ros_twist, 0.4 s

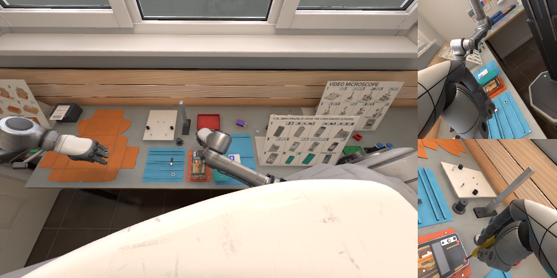R 488 -110 112, 7 -4 -100, 96 29 6, 4, tips 17 38 134, 26 59 135, 8 58 135, -11 38 70. L 451 301 272, -6 -17 -98, 31 94 -17, 0, tips 23 -48 87, 19 -52 135, 6 -47 80, -11 -44 71. Base. Head -18 60. Camera 116 -17 829, 47 -16 -87, -31 -95 0

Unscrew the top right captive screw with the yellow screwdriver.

right_twist: {linear: {x: -0.001, y: -0.001, z: 0.001}, angular: {x: 0.01, y: 0.00, z: 1.97}}
right_gripper: {position: 0.000}
right_thumb: {thumb_x: 0.000, thumb_y: 0.000, thumb_z: 0.000}
right_index: {index_x: 0.000, index_y: 0.000, index_z: 0.000}
right_middle: {middle_x: 0.000, middle_y: 0.000, middle_z: 0.000}
right_ring: {ring_x: 0.000, ring_y: 0.000, ring_z: 0.000}
left_twist: {linear: {x: 0.001, y: -0.002, z: 0.000}, angular: {x: 0.00, y: 0.00, z: 0.00}}
left_gripper: {position: 0.000}
left_thumb: {thumb_x: 0.000, thumb_y: 0.000, thumb_z: 0.000}
left_index: {index_x: 0.000, index_y: 0.000, index_z: 0.000}
left_middle: {middle_x: 0.000, middle_y: 0.000, middle_z: 0.000}
left_ring: {ring_x: 0.000, ring_y: 0.000, ring_z: 0.000}
cmd_vel: {linear: {x: 0.000, y: 0.000}, angular: {z: 0.000}}
head: {pan: 0.00, tilt: 0.00}
